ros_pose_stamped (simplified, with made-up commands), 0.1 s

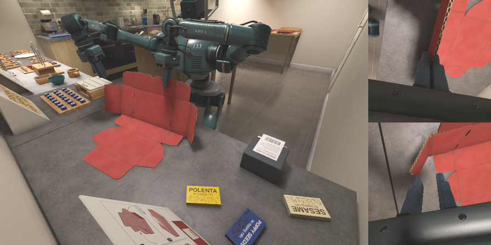R 511 -230 228, -17 15 -97, 1 99 15, 23. L 433 64 211, 18 -10 -98, 98 -1 18, 3. Base. Camera 979 461 480, -71 -40 -58, -49 87 -1
right_pose: {position: {x: 0.5113, y: -0.2303, z: 0.2280}, orientation: {x: 0.000, y: -0.994, z: -0.075, w: 0.085}}
right_gripper: {position: 0.0225}
left_pose: {position: {x: 0.4333, y: 0.0641, z: 0.2113}, orientation: {x: 0.710, y: 0.697, z: 0.026, w: 0.099}}
left_gripper: {position: 0.0025}
base: {forward: 0.0000, left: 0.0000, turn_left: 0.000}

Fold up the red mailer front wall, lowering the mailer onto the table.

right_pose: {position: {x: 0.5414, y: -0.2310, z: 0.2076}, orientation: {x: -0.003, y: -0.993, z: -0.117, w: 0.023}}
right_gripper: {position: 0.0145}
left_pose: {position: {x: 0.4099, y: 0.0643, z: 0.1787}, orientation: {x: 0.711, y: 0.699, z: 0.010, w: 0.084}}
left_gripper: {position: 0.0015}
base: {forward: -0.0001, left: 0.0001, turn_left: 0.000}
